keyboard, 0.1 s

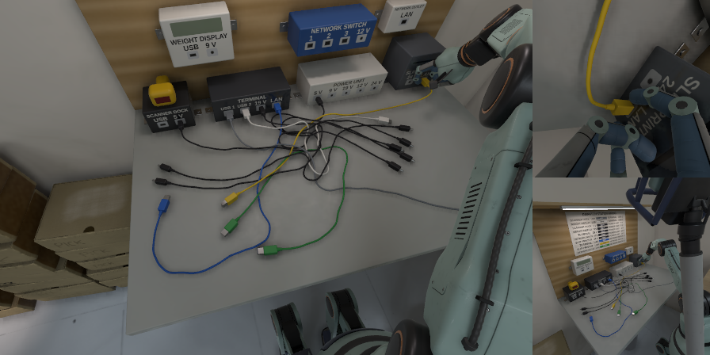R 495 487 687, -5 85 53, -21 -53 82, 38, tips 0 28 101, 27 5 143, -26 8 143. Base. Head -15 56. Camera 1371, 0 83 56, 100 0 0

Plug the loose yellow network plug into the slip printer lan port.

> z2 thumb 0 1 2 index -4 3 0 middle 1 0 0
